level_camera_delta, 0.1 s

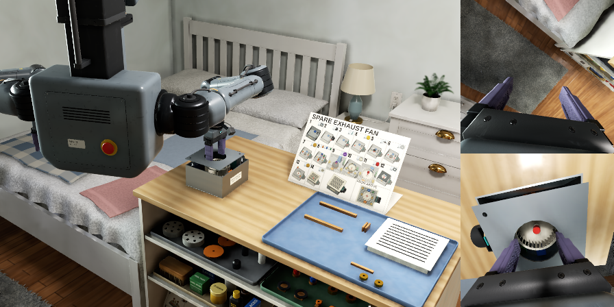R -45 880 1792, 0 100 0, -56 0 -83, 72. L -672 822 1709, 0 100 1, 98 0 -22, 94. Base. Camera 1004, 1 44 90, 100 -2 0

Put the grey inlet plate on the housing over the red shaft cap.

R499504501500500500509 L500500500500500500500 B500500500
